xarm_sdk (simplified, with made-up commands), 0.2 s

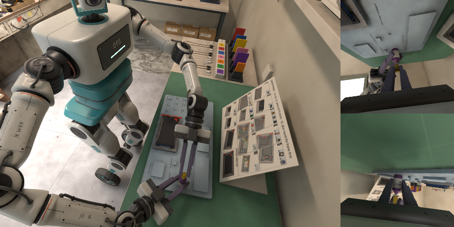R 534 -264 839, 47 81 -36, -86 50 0, 29. L 532 -255 898, 14 -80 -58, 99 17 0, 16. Base. Camera 530 -505 1505, -18 62 -77, 93 35 6
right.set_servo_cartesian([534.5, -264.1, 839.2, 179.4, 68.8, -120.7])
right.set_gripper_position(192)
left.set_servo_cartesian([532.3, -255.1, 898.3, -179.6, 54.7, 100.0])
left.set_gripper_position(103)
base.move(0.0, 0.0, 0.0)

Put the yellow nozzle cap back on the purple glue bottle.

right.set_servo_cartesian([534.5, -263.4, 839.3, 179.6, 68.8, -120.5])
right.set_gripper_position(175)
left.set_servo_cartesian([533.0, -257.3, 897.7, -179.8, 52.7, 99.8])
left.set_gripper_position(64)
